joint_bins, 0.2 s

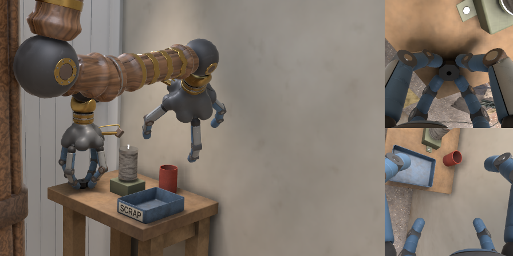R joints 10 -20 -8 114 31 -67 23, 515 -95 1052, 46 49 -74, 81 -57 13, 160, tips 0 -92 179, 87 0 179, 0 87 179, -87 0 179. L joints 4 0 -1 73 0 -73 101, 509 263 822, 0 0 -100, 23 -97 -1, 39, tips 0 30 178, 29 0 178, 0 -28 178, -29 0 178. Torso joints 732. Camera -745 -1060 1450, 78 58 -24, 61 -79 5

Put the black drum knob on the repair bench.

119 134 115 127 94 124 136 187 128 132 128 122 128 128 128 122 128 134 128 128 128 125 128 139 128 121 128 83 128 135 129 135 128 129 128 120 129 121 128 129 128
